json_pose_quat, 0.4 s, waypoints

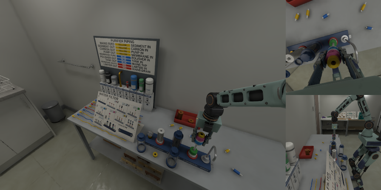R 466 50 197, 0 0 -100, 0 -100 0, 43. Base. Camera 0 174 741, 75 37 -55, 44 -90 0
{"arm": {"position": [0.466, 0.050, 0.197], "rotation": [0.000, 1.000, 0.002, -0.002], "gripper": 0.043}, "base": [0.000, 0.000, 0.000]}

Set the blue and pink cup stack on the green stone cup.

{"arm": {"position": [0.473, 0.050, 0.198], "rotation": [0.001, 1.000, 0.002, 0.001], "gripper": 0.028}}
